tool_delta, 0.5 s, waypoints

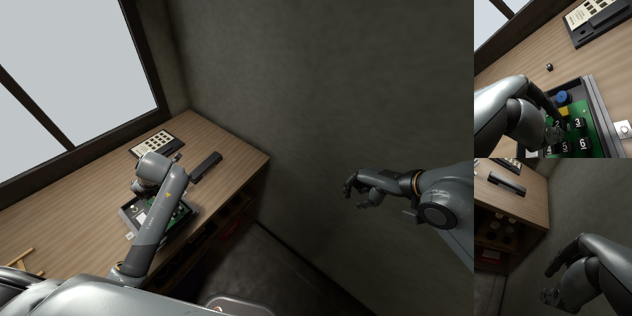R 321 448 253, 0 100 0, -40 0 92, 7, tips 17 30 124, 25 63 125, 6 44 75, -13 40 67. L -282 579 333, 11 99 -10, 92 -14 -38, 1, tips 16 -34 124, 25 -59 126, 6 -44 68, -13 -42 61. Base. Head 11 48. Camera 642, 0 75 66, 100 0 0

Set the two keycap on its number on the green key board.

R500500500500500500501t500500500i500501500m500500500r500500500 L500500510505503497499t501493498i499507498m500500500r500500500 B500500500
